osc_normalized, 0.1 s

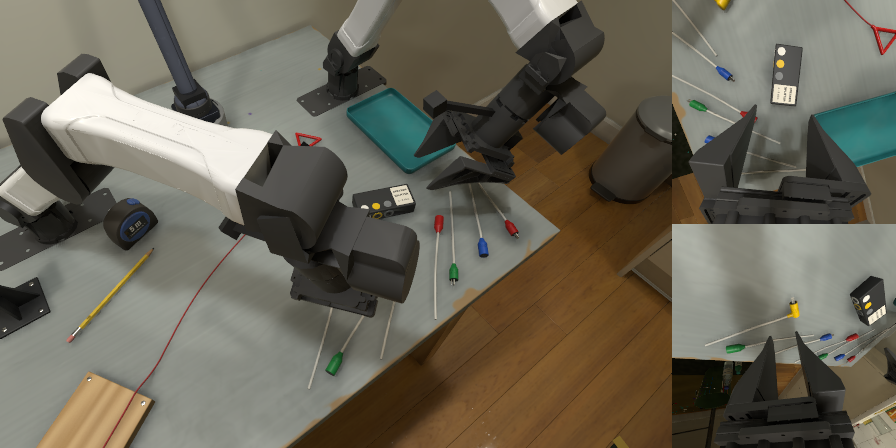R 433 -19 881, -2 31 -95, -59 76 26, 30. L 376 228 889, -19 -43 -88, -89 45 -3, 68. Camera 641 -153 1390, -44 33 -83, 59 81 1

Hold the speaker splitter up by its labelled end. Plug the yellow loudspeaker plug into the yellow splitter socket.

[-0.022, 0.062, -0.061, -0.001, 0.016, 0.029, 0.20, 0.000, -0.014, -0.049, -0.014, 0.026, 0.037, -0.81]
